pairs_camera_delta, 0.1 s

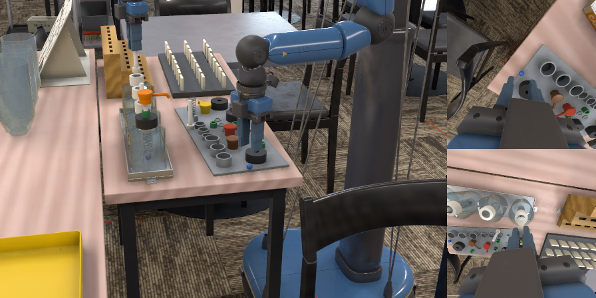R -242 -283 1694, -1 90 43, -50 -37 78, 10. L 63 -14 1473, -1 90 43, -66 -33 67, 33. Base. Camera 697, 1 -90 -43

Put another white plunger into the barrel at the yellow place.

R: position x=+0 y=+7 z=+3 grip=-10 | L: position x=+0 y=+6 z=+4 | base forward=+0 left=+0 turn_left=+0.0
